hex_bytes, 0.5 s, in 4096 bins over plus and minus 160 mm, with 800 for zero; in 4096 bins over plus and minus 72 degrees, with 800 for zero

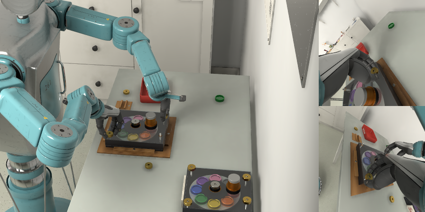R -177 1090 1422, 1 100 0, 72 -1 69, 21, tips 15 29 124, 24 66 125, 6 65 125. L 8 1090 1525, 0 100 0, -9 0 -100, 18, tips 14 -29 124, 23 -63 125, 6 -63 125. Base. Camera 1150, 0 57 82, 100 1 0

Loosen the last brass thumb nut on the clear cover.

8067F180080780A444FA480B8767DB7ED7DB7EA7FF7D07E68077FB7F0806805BB6BC080182E8048017D68008017D080A800800800
